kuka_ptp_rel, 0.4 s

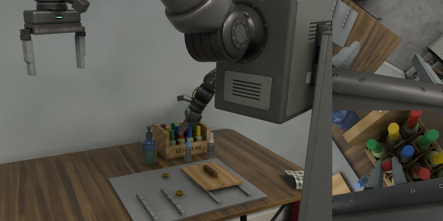R joints 68 34 -109 54 -26 12 -107, 671 -320 862, 36 35 -87, 70 -71 1, 19. L joints -7 136 11 125 -60 36 142, 368 445 1300, 0 0 -100, 0 100 0, 110. Torso joints 890. Base. Camera -358 850 1441, 66 -69 -29, -72 -69 0

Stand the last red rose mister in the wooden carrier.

R: PTP_REL {A1 -0.02, A2 0.01, A3 0.02, A4 -0.06, A5 0.01, A6 0.11, A7 0.00}
R: GRIP(28.6)
